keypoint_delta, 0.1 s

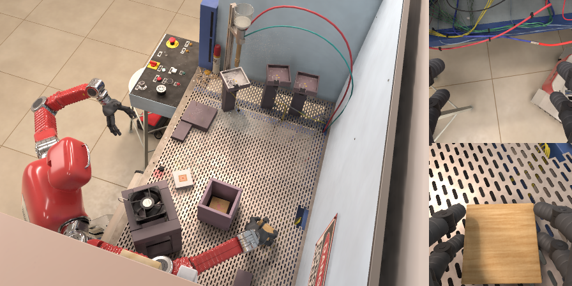R 299 1660 702, 45 73 53, 76 0 -65, 68, tips 19 -43 146, 18 42 147, -18 47 147, -18 -47 147. L -364 1705 1268, 53 79 -30, -48 0 -88, 115, tips 18 65 147, 18 -65 147, -18 -65 147, -18 65 146. Camera 1699, 4 82 56, 100 -5 0

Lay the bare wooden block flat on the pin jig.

R497482503497499503504500498t500500500i500501499m500494499r500508499 L500500500t500500500i500500500m500500500r500500500
